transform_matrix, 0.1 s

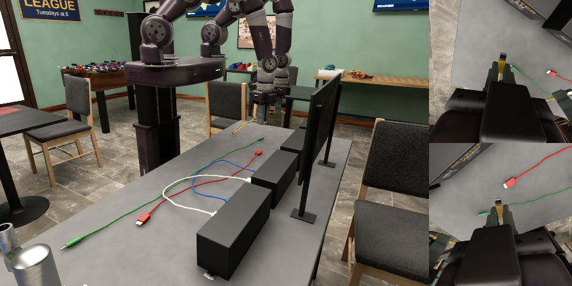R 380 39 127, -1 -1 -100, -33 -94 2, 14. L 383 228 125, 0 0 -100, 28 -96 0, 14. Base. Camera 729 -922 439, -47 80 -38, 86 51 1
right matrix: 0.944 -0.331 -0.007 0.380 -0.331 -0.944 -0.014 0.039 -0.002 0.015 -1.000 0.127; gripper: 0.014
left matrix: 0.960 0.280 0.002 0.383 0.280 -0.960 0.003 0.228 0.003 -0.002 -1.000 0.125; gripper: 0.014
base: 0.000 0.000 0.000

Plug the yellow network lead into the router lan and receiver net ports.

right matrix: 0.982 -0.188 -0.001 0.406 -0.188 -0.982 0.003 0.081 -0.002 -0.003 -1.000 0.106; gripper: 0.000
left matrix: 0.987 0.161 0.010 0.409 0.161 -0.987 0.002 0.243 0.010 -0.001 -1.000 0.105; gripper: 0.000
